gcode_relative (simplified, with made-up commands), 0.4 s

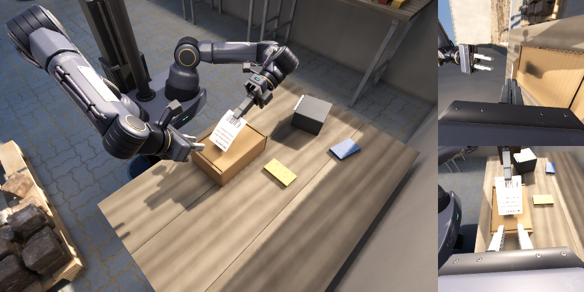R 493 -116 191, 1 71 -71, 100 1 3, 26. L 492 53 181, 1 -91 -42, 0 42 -91, 0. Base. Camera 840 -349 706, -45 42 -79, 69 72 -1

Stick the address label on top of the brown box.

T2 G91 G1 X1.7 Y1.3 Z-34.7 A0.5 B0.1 C-0.6 S0.0
